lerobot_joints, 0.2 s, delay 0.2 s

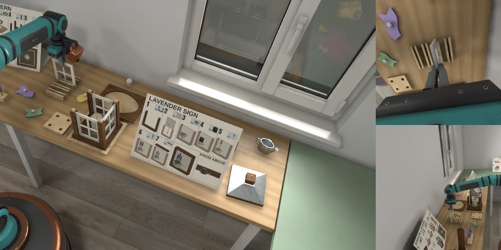R joints -2 11 92 0 77 96, 769 21 906, 0 0 -100, 100 -7 0, 5. Base. Camera -260 -740 1953, 65 6 -76, 27 -95 15
{"j1.pos": -1.7, "j2.pos": 11.3, "j3.pos": 91.9, "j4.pos": 0.0, "j5.pos": 76.7, "j6.pos": 95.9, "grip.pos": 4, "forward.pos": 0.0, "left.pos": 0.0, "turn_left.pos": 0.0}

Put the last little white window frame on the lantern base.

{"j1.pos": -1.5, "j2.pos": 10.3, "j3.pos": 88.7, "j4.pos": 0.0, "j5.pos": 80.4, "j6.pos": 94.2, "grip.pos": 0, "forward.pos": 0.2, "left.pos": 0.0, "turn_left.pos": 0.0}
